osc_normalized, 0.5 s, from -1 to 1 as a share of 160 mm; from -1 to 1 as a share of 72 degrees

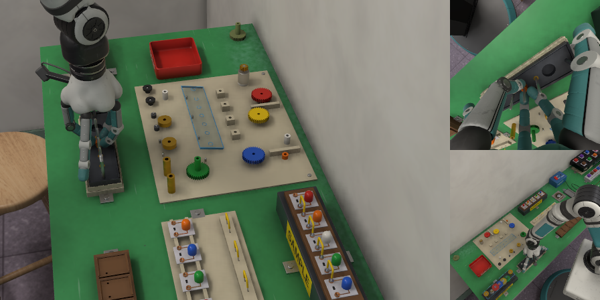R 412 53 40, 0 0 -100, 94 -33 0, 9, tips 0 -12 147, 105 -34 135, 7 10 146, -9 10 147, -106 -34 136. Base. Camera 64 -922 904, 41 63 -66, 85 -53 1

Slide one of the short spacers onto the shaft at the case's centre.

[0.001, -0.003, 0.020, -0.001, 0.001, -0.007, 0.85, 0.000, -0.026, 0.011, 0.000, 0.000, 0.000, 0.016, 0.018, 0.009, -0.006, 0.022, 0.007, 0.014, 0.004, 0.014, 0.000, 0.000, 0.000]
